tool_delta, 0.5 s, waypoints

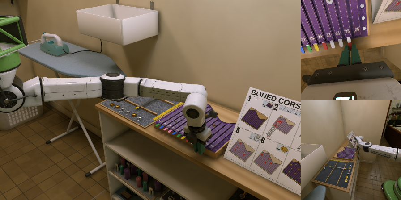R 175 711 874, 15 98 16, 72 0 -69, 10. Base. Camera 752, -1 48 88, 100 3 0

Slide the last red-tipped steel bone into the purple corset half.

R513501503500500500515 B500500500
